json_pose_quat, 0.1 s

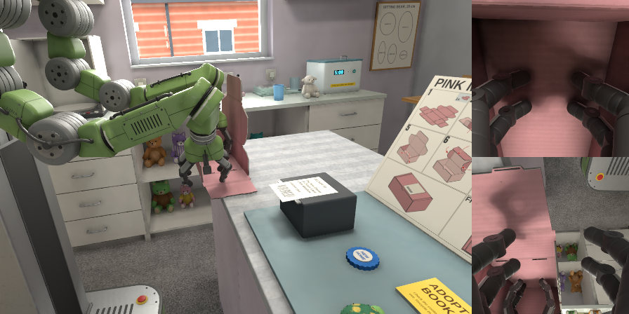R 448 -125 891, -2 50 -87, -100 -5 0, 70, tips 19 -43 146, 18 43 146, -18 43 146, -18 -43 146. L 491 102 868, 0 0 -100, 99 11 0, 41, tips 19 28 147, 18 -28 147, -18 -29 147, -18 27 146. Base. Camera 441 -850 1208, 12 93 -35, 99 -15 -5
{"right": {"position": [0.448, -0.125, 0.891], "rotation": [0.179, -0.699, 0.667, 0.186], "gripper": 0.070, "thumb": [0.019, -0.043, 0.146], "index": [0.018, 0.043, 0.146], "middle": [-0.018, 0.043, 0.146], "ring": [-0.018, -0.043, 0.146]}, "left": {"position": [0.491, 0.102, 0.868], "rotation": [0.002, -0.669, -0.743, 0.000], "gripper": 0.041, "thumb": [0.019, 0.028, 0.147], "index": [0.018, -0.028, 0.147], "middle": [-0.018, -0.029, 0.147], "ring": [-0.018, 0.027, 0.146]}, "base": [0.000, 0.000, 0.000]}

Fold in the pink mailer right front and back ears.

{"right": {"position": [0.455, -0.111, 0.890], "rotation": [0.187, -0.668, 0.698, 0.178], "thumb": [0.019, -0.044, 0.147]}, "left": {"position": [0.489, 0.102, 0.855], "rotation": [0.002, -0.668, -0.744, 0.000], "gripper": 0.040, "middle": [-0.018, -0.028, 0.147], "ring": [-0.018, 0.028, 0.147]}}
